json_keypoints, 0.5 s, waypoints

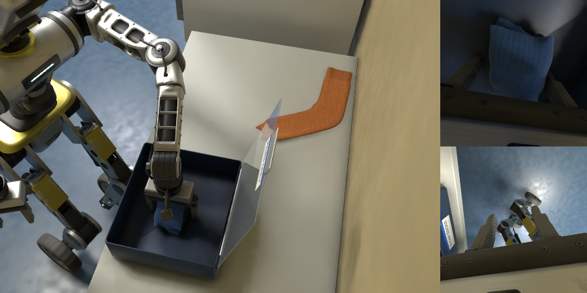R 290 -300 994, 0 0 -100, -71 -71 0, 58. L 518 -27 861, 0 0 -100, -93 -37 0, 102. Base. Camera 942 -427 1953, -33 47 -82, 82 57 0
{"right": {"points": [290.2, -300.0, 1113.6, 317.9, -271.9, 993.7, 262.5, -327.2, 993.5]}, "left": {"points": [518.6, -27.4, 981.3, 461.4, -49.6, 861.4, 575.0, -4.7, 861.1]}, "base": [0.0, 0.0, 0.000]}

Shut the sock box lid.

{"left": {"points": [518.7, -27.5, 1007.0, 459.4, -50.2, 887.2, 576.8, -4.1, 886.8]}, "base": [0.2, 0.1, 0.000]}
